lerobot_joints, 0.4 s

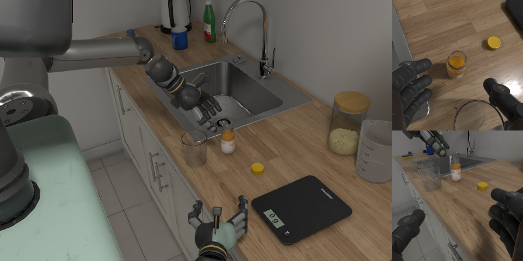R joints -12 -7 -42 101 -13 -18 79, 412 264 92, 56 82 -15, 83 -56 0, 87, tips 0 -54 145, 23 51 147, 0 51 147, -23 51 147. L joints 97 89 -111 88 -42 18 157, 549 559 132, 55 -29 -78, -46 -89 0, 68, tips 0 44 145, 23 -42 147, 0 -42 147, -23 -42 147. Torso joints 849. Camera 123 -301 790, 32 74 -59, 90 -44 -7
{"right_j1.pos": -12.1, "right_j2.pos": -6.5, "right_j3.pos": -42.3, "right_j4.pos": 101.5, "right_j5.pos": -12.8, "right_j6.pos": -18.3, "right_j7.pos": 78.6, "right_grip.pos": 69, "right_thumb_x.pos": 0.0, "right_thumb_y.pos": -53.5, "right_thumb_z.pos": 144.7, "right_index_x.pos": 23.0, "right_index_y.pos": 51.0, "right_index_z.pos": 146.6, "right_middle_x.pos": 0.0, "right_middle_y.pos": 51.0, "right_middle_z.pos": 146.6, "right_ring_x.pos": -23.0, "right_ring_y.pos": 51.0, "right_ring_z.pos": 146.6, "left_j1.pos": 96.9, "left_j2.pos": 89.5, "left_j3.pos": -110.6, "left_j4.pos": 88.0, "left_j5.pos": -41.6, "left_j6.pos": 17.9, "left_j7.pos": 156.8, "left_grip.pos": 54, "left_thumb_x.pos": 0.0, "left_thumb_y.pos": 44.2, "left_thumb_z.pos": 145.3, "left_index_x.pos": 23.0, "left_index_y.pos": -41.8, "left_index_z.pos": 146.6, "left_middle_x.pos": 0.0, "left_middle_y.pos": -41.8, "left_middle_z.pos": 146.6, "left_ring_x.pos": -23.0, "left_ring_y.pos": -41.8, "left_ring_z.pos": 146.6, "t1.pos": 848.5}

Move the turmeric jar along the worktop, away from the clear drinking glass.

{"right_j1.pos": -12.1, "right_j2.pos": -6.5, "right_j3.pos": -42.4, "right_j4.pos": 101.5, "right_j5.pos": -12.8, "right_j6.pos": -18.3, "right_j7.pos": 78.6, "right_grip.pos": 69, "right_thumb_x.pos": 0.0, "right_thumb_y.pos": -53.6, "right_thumb_z.pos": 144.6, "right_index_x.pos": 23.0, "right_index_y.pos": 51.2, "right_index_z.pos": 146.6, "right_middle_x.pos": 0.0, "right_middle_y.pos": 51.2, "right_middle_z.pos": 146.6, "right_ring_x.pos": -23.0, "right_ring_y.pos": 51.2, "right_ring_z.pos": 146.6, "left_j1.pos": 90.2, "left_j2.pos": 83.0, "left_j3.pos": -113.4, "left_j4.pos": 83.4, "left_j5.pos": -31.2, "left_j6.pos": 18.1, "left_j7.pos": 160.1, "left_grip.pos": 45, "left_thumb_x.pos": 0.0, "left_thumb_y.pos": 37.4, "left_thumb_z.pos": 145.3, "left_index_x.pos": 23.0, "left_index_y.pos": -35.8, "left_index_z.pos": 146.7, "left_middle_x.pos": 0.0, "left_middle_y.pos": -35.8, "left_middle_z.pos": 146.7, "left_ring_x.pos": -23.0, "left_ring_y.pos": -35.8, "left_ring_z.pos": 146.6, "t1.pos": 848.6}
